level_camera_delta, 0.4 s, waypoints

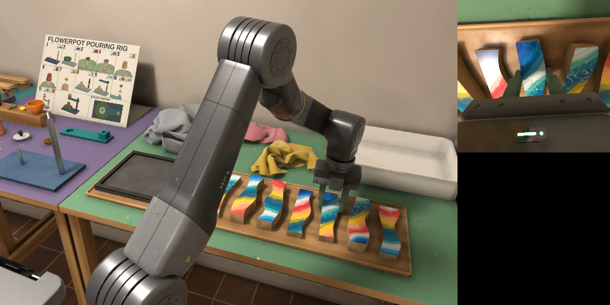R 283 629 798, 0 100 0, 96 0 -28, 43. Base. Camera 655, 1 51 86, 100 -2 0

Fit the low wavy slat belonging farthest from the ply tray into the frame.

R501493500500500500490 B500500500
